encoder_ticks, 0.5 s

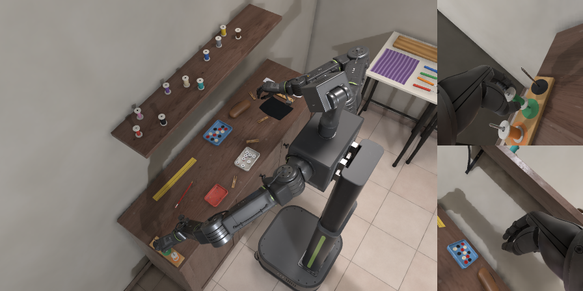R joints 73 82 -91 144 9 -44 78, 453 -195 580, 47 17 -87, 82 30 50, 4, tips 12 31 105, 20 47 105, 5 48 105, -9 34 56, -18 33 50. L joints 65 69 -120 76 12 -43 132, 450 596 300, 14 18 -97, -55 -80 -22, 22, tips 13 -21 105, 20 -56 106, 5 -56 105, -8 -36 47, -18 -35 43. Torso joints 873. Base. Camera -154 796 1903, 38 -41 -83, -80 -60 -7
2881,2977,1013,3685,2150,1544,2930,4,12,31,105,20,47,105,5,48,105,-9,34,56,-18,33,50,2786,2830,680,2910,2182,1558,3546,22,13,-21,105,20,-56,106,5,-56,105,-8,-36,47,-18,-35,43,873,0,0,2048

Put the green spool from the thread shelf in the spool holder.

2882,2976,1014,3686,2153,1542,2928,4,13,31,104,20,48,106,5,48,105,-9,34,56,-17,33,50,2747,2771,656,2833,2163,1586,3617,8,14,-36,100,18,-46,103,5,-49,102,-8,-35,47,-18,-35,42,872,0,0,2048
